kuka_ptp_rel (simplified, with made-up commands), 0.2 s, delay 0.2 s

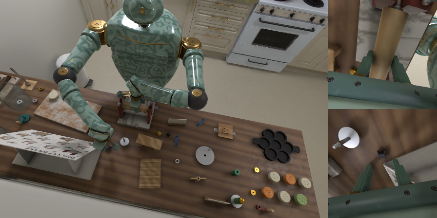R joints 97 13 -102 68 123 -99 8, 557 -88 90, -2 -8 -100, 98 -22 0, 44. L joints 101 16 -101 122 117 -95 44, 323 19 117, 0 0 -100, -100 -1 0, 39. Torso joints 341. Base. Camera 804 190 1014, -49 -2 -87, -18 98 8

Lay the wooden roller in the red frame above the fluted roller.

R: PTP_REL {A1 -0.03, A2 -0.01, A3 0.01, A4 -0.08, A5 0.00, A6 0.00, A7 -0.07}
L: PTP_REL {A1 0.00, A2 -0.31, A3 -0.17, A4 -0.27, A5 0.14, A6 -0.13, A7 0.01}
L: GRIP(50.0)
